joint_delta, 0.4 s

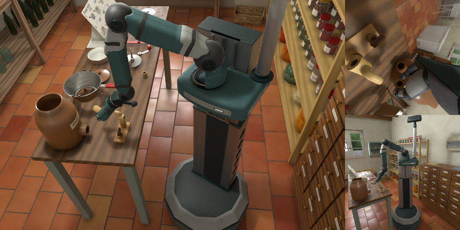R joints 61 57 122 -47 -86, 279 -459 140, -25 -78 -57, 93 -3 -37, 15, tips 14 26 124, 15 68 125, 6 45 63. Torso joints 870. Base. Camera 829 414 1186, -52 -41 -75, -57 82 -5

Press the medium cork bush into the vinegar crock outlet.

R435587398609273485t501513497i501488497m500500500 B500500500
